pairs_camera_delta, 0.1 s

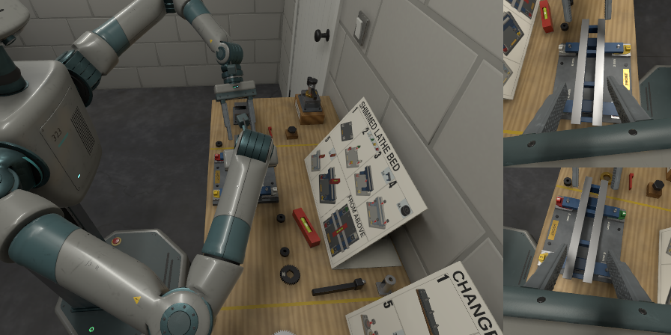R -12 -1 875, -6 15 99, 99 -9 8, 68. L -32 -108 984, 16 98 12, -97 17 -17, 68. Base. Camera 769, 0 -70 -72

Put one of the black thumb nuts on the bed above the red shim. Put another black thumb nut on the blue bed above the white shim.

R: position x=+27 y=+21 z=-55 rotation rx=-8.1 ry=-3.3 rz=-5.1 | L: position x=-19 y=-36 z=-4 rotation rx=+7.5 ry=-12.8 rz=-9.2 | base forward=+0 left=+0 turn_left=+0.0
